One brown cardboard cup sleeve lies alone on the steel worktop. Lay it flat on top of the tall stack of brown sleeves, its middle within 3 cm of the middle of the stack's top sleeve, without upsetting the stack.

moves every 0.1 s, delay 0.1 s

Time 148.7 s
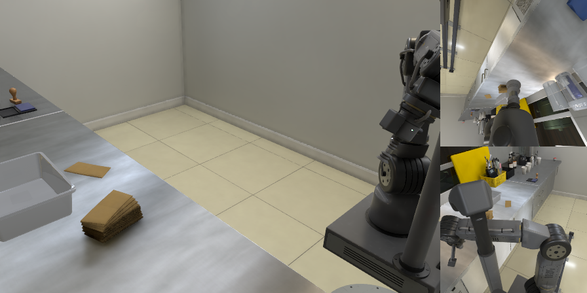C527 R576580407456590494499492400040e631551490

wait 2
Re495500502
Re491501503
hold
Re491501503
hold
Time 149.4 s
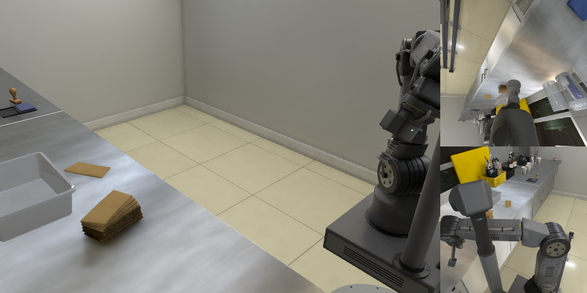C527 R576580407456590494499492400040e628551491

hold
hold
hold
hold
B502500503
B505500510
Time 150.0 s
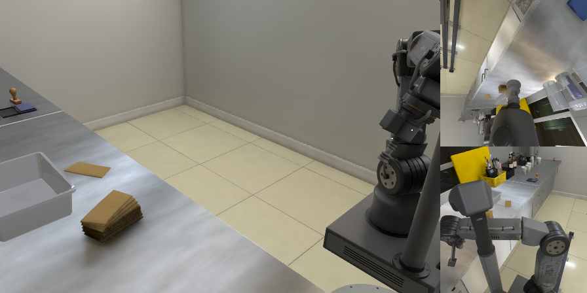C527 R576580407456590494499492400040e626551492

B510500517
B515500525
B519500532
B523499538
B528497544
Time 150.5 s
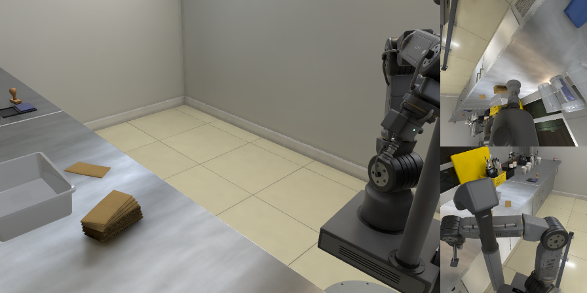C527 R577580407457590490508493401040e621551495

B532496551
B536496557
B540493562
B544489566
B547487571
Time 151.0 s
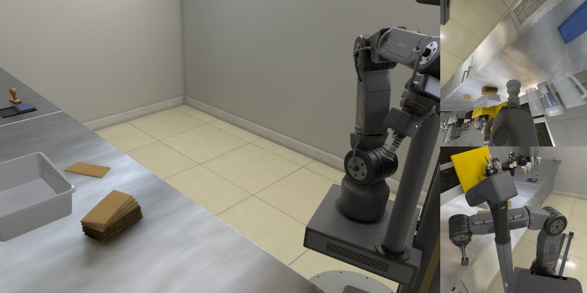C527 R580580410460589481529493405040e605551505

B549484574
B550479577
B551475579
B551472581
B550468581
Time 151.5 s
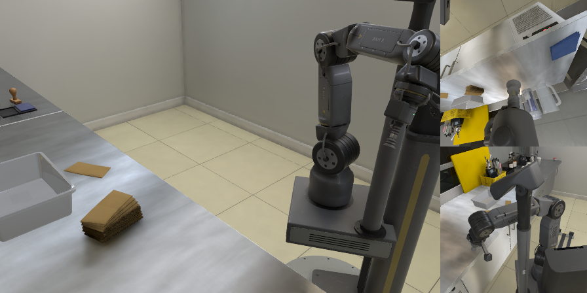C527 R586580423467590470556493417040e582551519

B548465581
B546462581
B542460580
B538459579
B533460576
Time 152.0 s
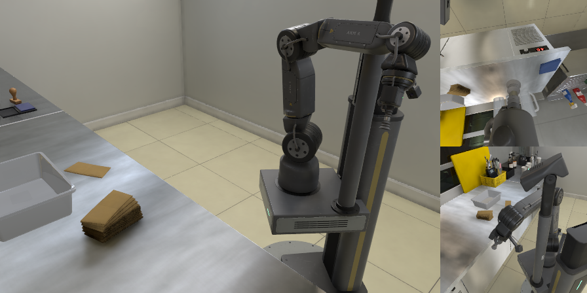C527 R593580446478589461579493439040e558551536

B529460573
B525461569
B521463565
B517466560
B513469554
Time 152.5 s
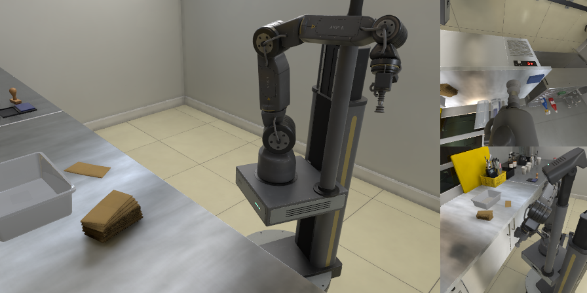C527 R599580471489589457592493462040e541551548

B510472548
B508476543
B507480536
B505484529
B502488522
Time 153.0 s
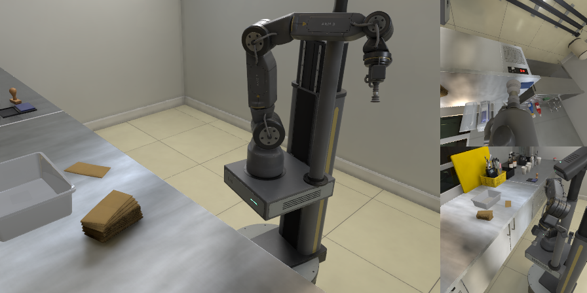C527 R604580488497589455597493478040e532551555

B501492515
B501496507
hold
hold
R489502492500504499500
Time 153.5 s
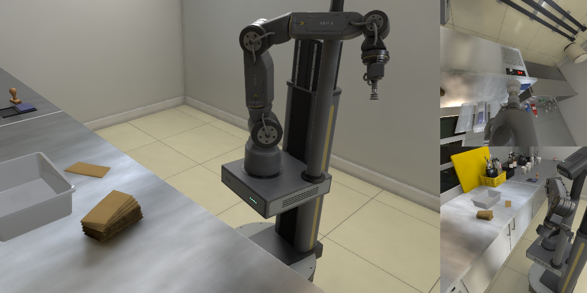C527 R605580493499590455598492482040e530551557

R476505484501509498500e495500508
R465508478502513497500e493500511
R459509476501516496500
R454509476501517495500
R452508479501517496500
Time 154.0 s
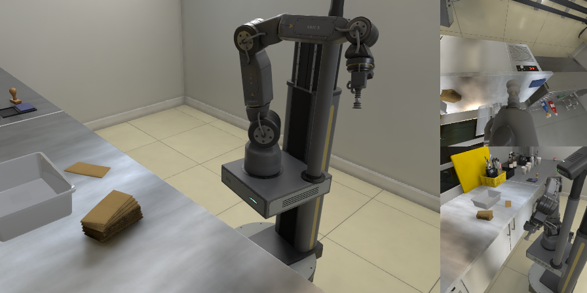C527 R588584482494591458591487461040e527551560

R451509482501517497500
R450509484500517497500e484504506
R449508487500517496500e483505507
R448509490500517497500e486505509
R448508493500518497500e487505511
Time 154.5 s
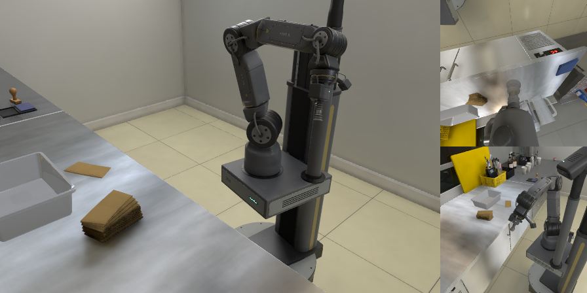C527 R560589474488592462572482433040e518553564

R448508496500518497500e487505512
R447508499499517497500e488505513
R447508501499517498500e489505514
R448508504499518498500e491505514
R448508506499518498500e492505515
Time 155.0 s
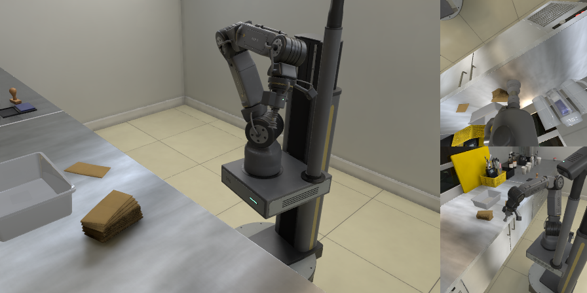C527 R530593473481592466545477414040e511556571

R448508508498517498500e493505516
R449508510498517498500e495505516
R449508512498517498500e496505515
R449508513498517499500e497504514
R450509515497518499500e499504513
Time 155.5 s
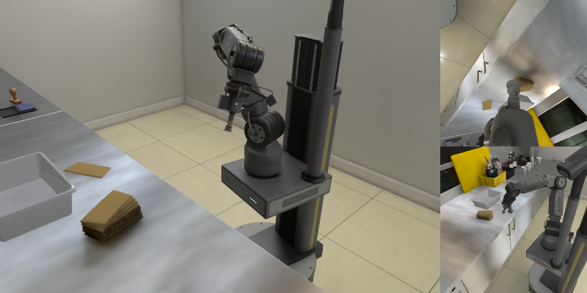C527 R502598479475592470513473405040e508559580

R450509516497518499500e500504513
R450509517497517499500
R451509518497517499500
R452509519496517499500
R452510520496517499500e500502507
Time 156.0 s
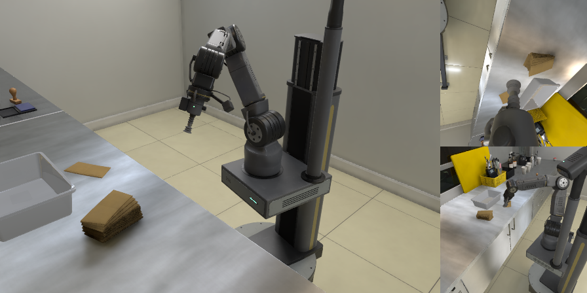C527 R474603489468591474481467408040e508561586

R452510521496517499500e498502505
R453511522496517499500e500501503
R454512523496517500500e500501502
R454512522495517500500e498502500
R454513522495517500500e495502499
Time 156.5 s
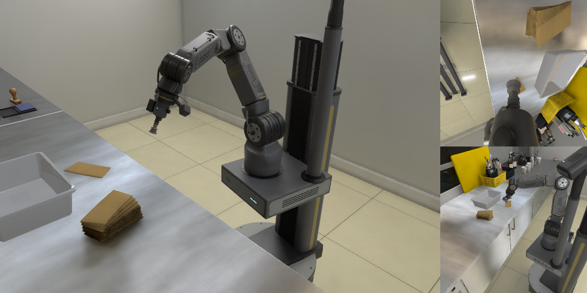C527 R448609501462590478452461422040e508562589

R454514523495517501500e493502498
R455515523495517501500e491504498
R455516523494517500500
R456518522494516500500
R457519522494516501500
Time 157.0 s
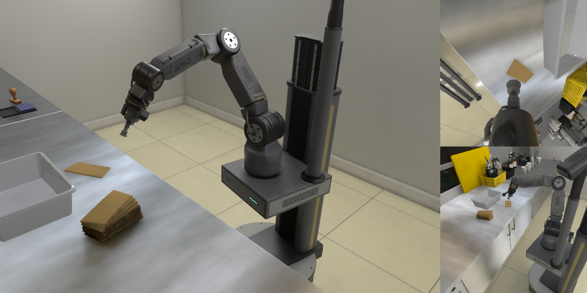C527 R422618514456588482430454446040e502565588

R459520520494516501500
R463520517495514501500
R472517512496511501500
R481512508497507501500
R490506504498504501500
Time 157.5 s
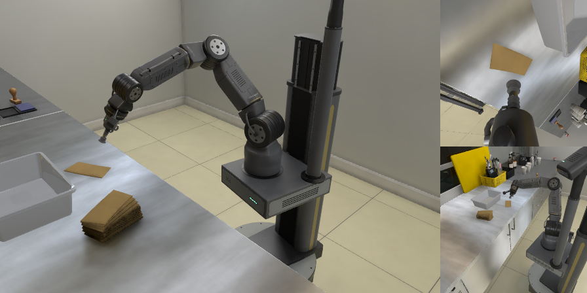C527 R403628524451586486419449470040e493570587

hold
hold
hold
hold
R497504499501500497500
R493509498502500494500
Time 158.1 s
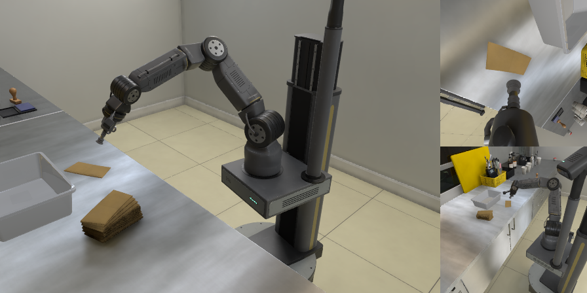C527 R402629524450586486419448472040e492571587

R488514496503500490500
R486519495504500486460
R484524495505500484500
R485525495505500483500
R488525496505500484500
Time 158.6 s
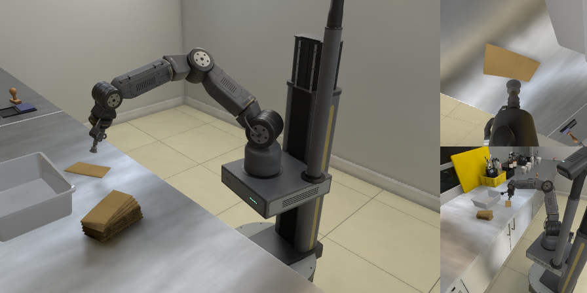C527 R395638522470595492410469470040e478583581

R491524497504500486500
R495521498503500489500
R497518499503500492500
R499514499502500496500
R499511500
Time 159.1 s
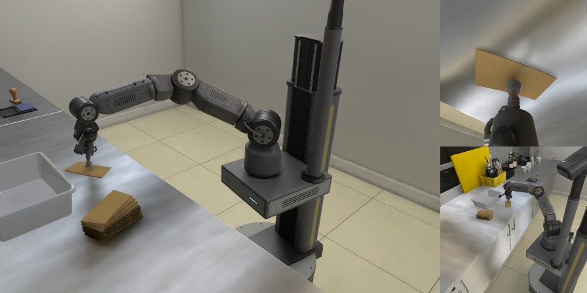C527 R391650521494600498405494468000e466598570

R500506500500500500500
R500503500
hold
hold
R501493500499501501500
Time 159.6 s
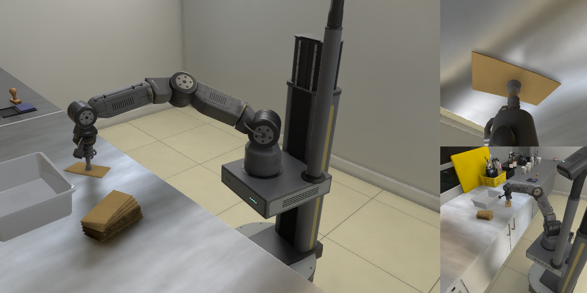C527 R391652521495600499405495468000e466599569

R502484499499503503500
R503476498497506506500
R505476497495509509500
R508476496494511510500
R511477494493512510500
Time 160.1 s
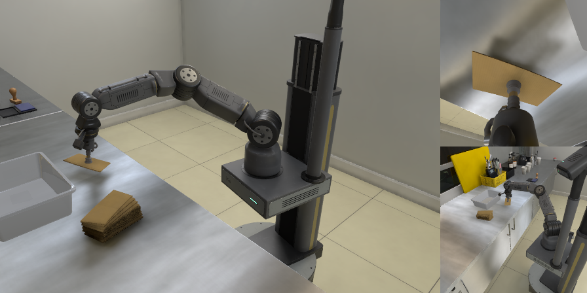C527 R392644520486599495404486477000e470592573

R513479492492511510500
R514481491492511509500e523473508
R515483489492511509500e524473504
R516485488492511509500e523476504
R514489488492509508500
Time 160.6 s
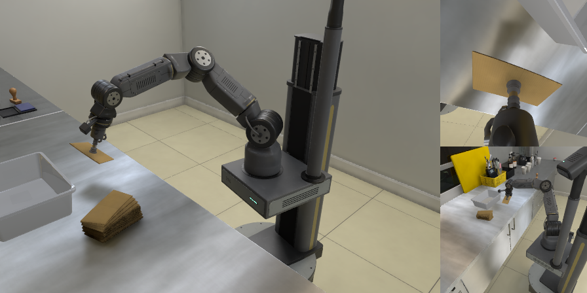C527 R399632515466593487406466502000e482578579

R512493488493507506500
R508495491494506504500
R505497494496504503500
R502499497
R501500499
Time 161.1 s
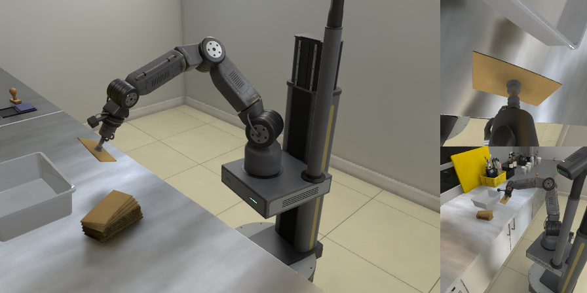C527 R405628510454587482412457519000e489570578

hold
hold
R504497494498503499500
R508494488495506498500
R513490481492508497500
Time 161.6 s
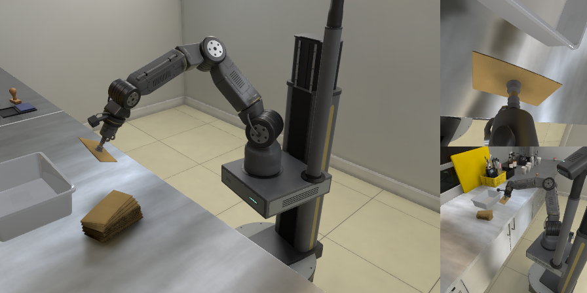C527 R406628507454587481412458523000e490570578

R517488476490511495500
R520487472489513494500
R520488471488513494500
R520489471488513493500
R521490470488513493500
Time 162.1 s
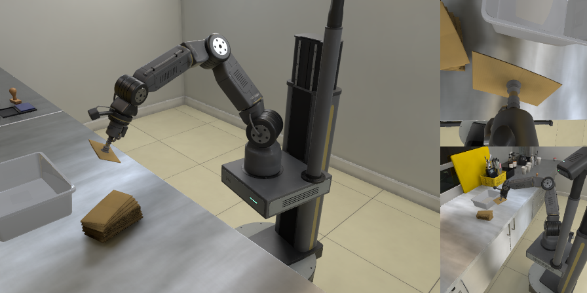C527 R416621493457586474417474549000e493566573

R521492470489513493500
R521495471489512493500
R519497473490511493500e506496486
R517499476491510493500
R513500481494508495500
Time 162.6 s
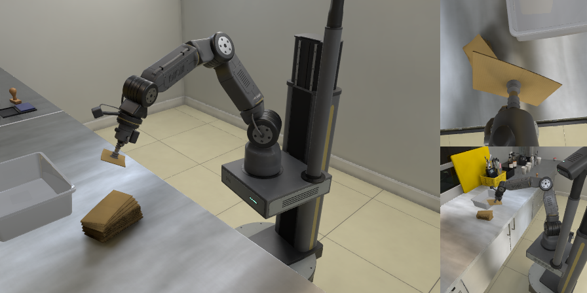C527 R427618477461586466429497571000e496564566

R509500488496505497500
hold
R501501499
hold
hold
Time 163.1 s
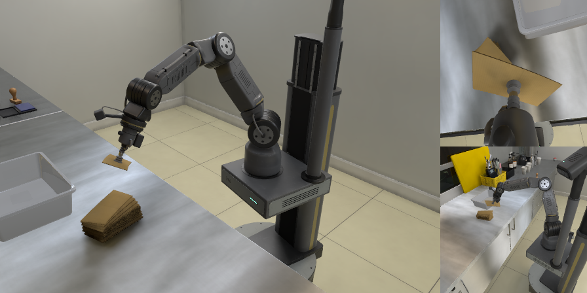C527 R430618473463585463434503575000e497563563

B500500502
B500500512
B500500527
B500500538
B500500539
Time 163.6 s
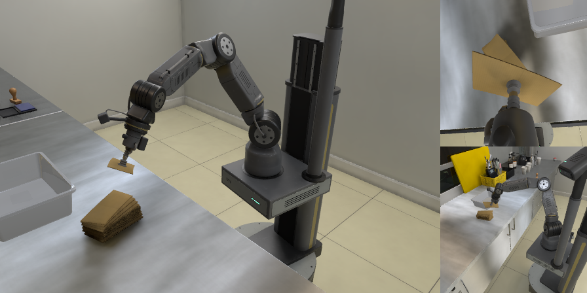C527 R436618466465585461430503571000e497563561

B500500527
hold
hold
hold
hold
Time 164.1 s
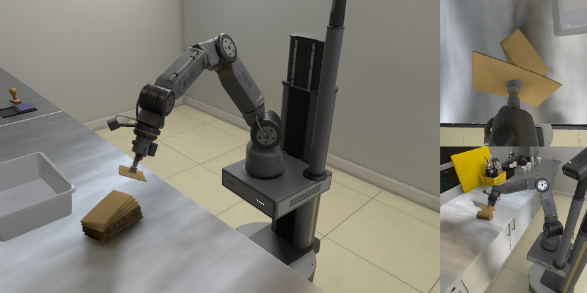C527 R443618459467585459425503567000e498563556

hold
R497502499501502498500
R494504497502504495500
R490507495504507492500
R488509494505509490500
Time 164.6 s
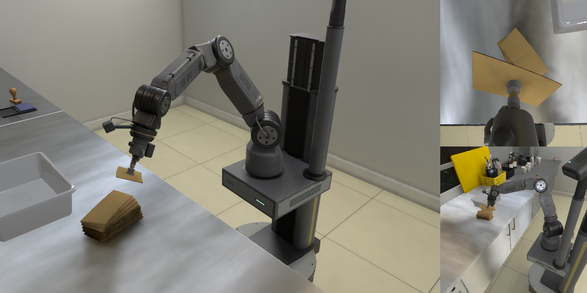C527 R441619458470588463429506570000e496565555

R486511493506510490500
R486511493507511490500
R486512493507512490500e478526476
R486513494507512490500e477530476
R487514494508511491500e482531474
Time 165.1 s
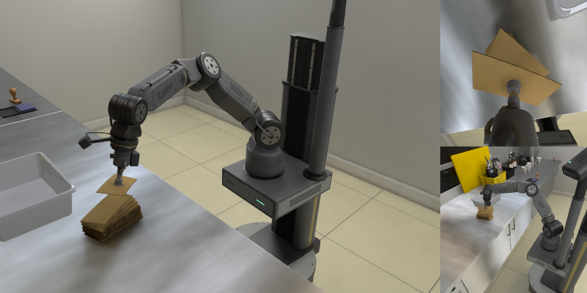C527 R433625454483596479446509584000e485576543

R489515494508511491500e486532472
R491515495508511492500e489531472
R493515496508511493500e494528473
R495516497506508495500e496523480
R496516498504505497500e495520488
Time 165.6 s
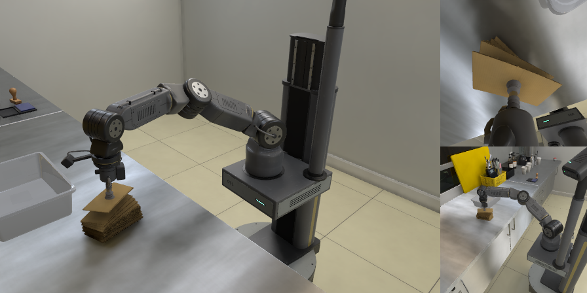C527 R428634452496600495466503594000e477593528

R498514500502503499500e494512495
R499511499
R500506500
hold
hold
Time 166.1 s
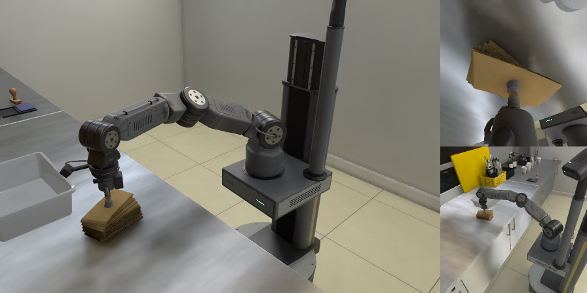C527 R427639452498600498469501595000e476599525

R500503500500500500530
hold
hold
hold
hold
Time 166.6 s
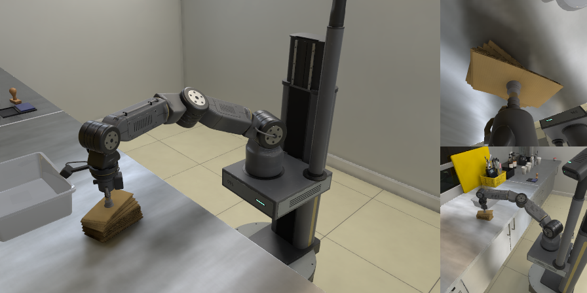C527 R427639452498600499469501595040e475599525

hold
R500499500
R501490501498499501500
R503479503496499504500
R508471508492500508500
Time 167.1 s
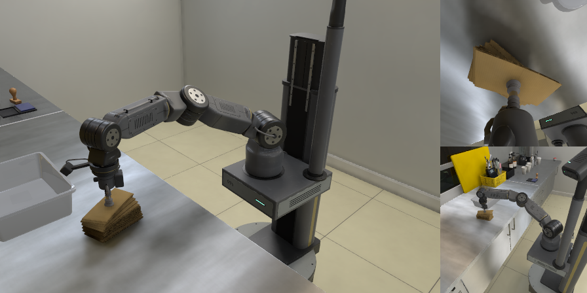C527 R427636452497600496469502595040e476598526

R513468513489501511500
R517468518487500513500
R519471518487500513500
R519474518488500512500
R517478516489500510500
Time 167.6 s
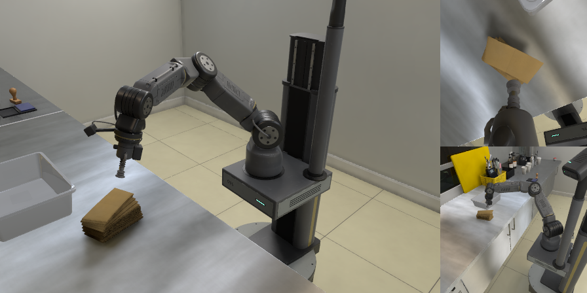C527 R436620460474593476467515593040e482577550

R512484511492500507500
R507489507495499505500
R503495503
R501498501
hold
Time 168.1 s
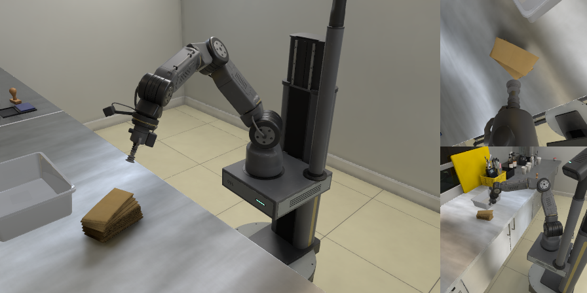C527 R441613464464587466465521591040e491568562

R500500500
hold
hold
hold
hold
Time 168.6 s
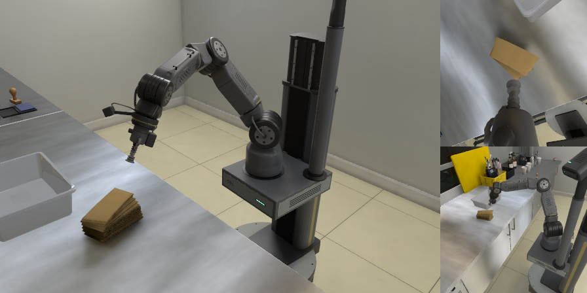C527 R441613464464587466465521591040e491568562

hold
hold
hold
hold
hold
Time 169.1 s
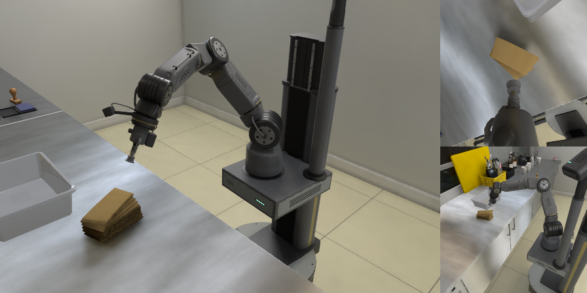C527 R441613464464587466465521591040e491568562

done
